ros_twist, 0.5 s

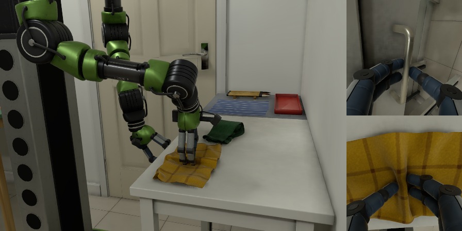R 445 -100 817, 0 -1 -100, 1 -100 1, 14, tips 0 -17 145, 12 13 147, -12 14 146. L 316 71 730, 76 0 -65, -65 0 -76, 6, tips 0 14 145, 12 -8 147, -12 -10 146. Base. Camera 659 -854 1154, -31 91 -27, 95 32 -4

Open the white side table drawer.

right_twist: {linear: {x: 0.000, y: 0.000, z: 0.000}, angular: {x: 0.00, y: 0.00, z: 0.00}}
right_gripper: {position: 0.000}
right_thumb: {thumb_x: 0.000, thumb_y: 0.007, thumb_z: 0.000}
right_index: {index_x: 0.000, index_y: -0.012, index_z: 0.000}
right_middle: {middle_x: 0.000, middle_y: -0.010, middle_z: 0.000}
left_twist: {linear: {x: 0.000, y: 0.000, z: 0.000}, angular: {x: 0.00, y: 0.00, z: 0.00}}
left_gripper: {position: 0.000}
left_thumb: {thumb_x: 0.000, thumb_y: -0.033, thumb_z: -0.016}
left_index: {index_x: 0.000, index_y: 0.027, index_z: -0.013}
left_middle: {middle_x: 0.000, middle_y: 0.027, middle_z: -0.014}
cmd_vel: {linear: {x: 0.000, y: 0.000}, angular: {z: 0.000}}
